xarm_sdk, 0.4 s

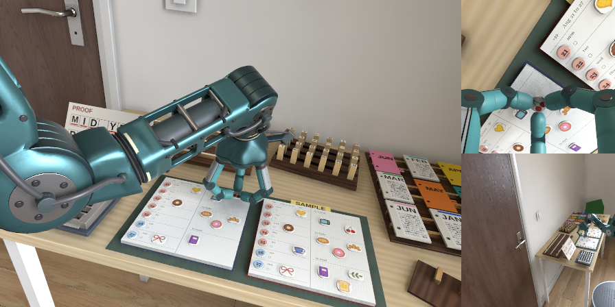R 415 -240 28, 0 0 -100, -100 -6 0, 17, tips 0 -16 136, 15 9 136, -15 8 136. Base. Camera -62 -282 410, 85 11 -51, 18 -98 8
arm.set_servo_cartesian([415.2, -240.0, 28.0, -179.8, 0.0, -86.3])
arm.set_gripper_position(98)
arm.move_thumb(0.0, -16.4, 136.2)
arm.move_index(14.9, 8.6, 135.7)
arm.move_middle(-14.7, 8.5, 136.0)
base.move(0.0, 0.0, 0.0)

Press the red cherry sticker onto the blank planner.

arm.set_servo_cartesian([409.6, -244.1, 26.2, -179.8, 0.0, -86.8])
arm.set_gripper_position(13)
arm.move_thumb(0.0, -13.0, 133.5)
arm.move_index(10.2, 5.8, 133.1)
arm.move_middle(-9.0, 5.6, 132.6)
base.move(-0.1, 0.0, 0.0)
